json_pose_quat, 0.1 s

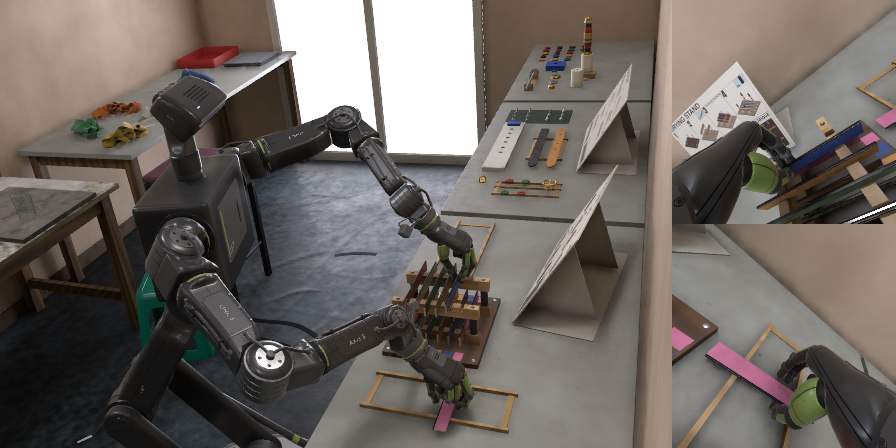R 565 -230 25, 0 0 -100, 97 -25 0, 35, tips 15 21 125, 24 72 125, 6 71 125, -10 41 65, -21 39 60. L 603 70 145, 6 0 -100, -97 22 -6, 0, tips 14 -39 124, 24 -53 125, 6 -54 125, -10 -43 56, -22 -41 51. Base. Camera 600 -1389 1051, -17 88 -45, 98 12 -13
{"right": {"position": [0.565, -0.230, 0.025], "rotation": [0.002, -0.791, -0.612, -0.001], "gripper": 0.035, "thumb": [0.015, 0.021, 0.125], "index": [0.024, 0.072, 0.125], "middle": [0.006, 0.071, 0.125], "ring": [-0.010, 0.041, 0.065], "little": [-0.021, 0.039, 0.060]}, "left": {"position": [0.603, 0.070, 0.145], "rotation": [0.023, -0.624, 0.781, -0.022], "gripper": 0.000, "thumb": [0.014, -0.039, 0.124], "index": [0.024, -0.053, 0.125], "middle": [0.006, -0.054, 0.125], "ring": [-0.010, -0.043, 0.056], "little": [-0.022, -0.041, 0.051]}, "base": [0.000, 0.000, 0.000]}

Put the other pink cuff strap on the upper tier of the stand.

{"right": {"position": [0.565, -0.230, 0.019], "gripper": 0.022, "thumb": [0.015, 0.028, 0.124], "index": [0.024, 0.062, 0.125], "middle": [0.006, 0.066, 0.125], "ring": [-0.010, 0.040, 0.065]}, "left": {"position": [0.603, 0.070, 0.135], "thumb": [0.016, -0.050, 0.120], "index": [0.022, -0.046, 0.123], "middle": [0.006, -0.048, 0.123], "ring": [-0.010, -0.044, 0.055], "little": [-0.021, -0.041, 0.051]}}
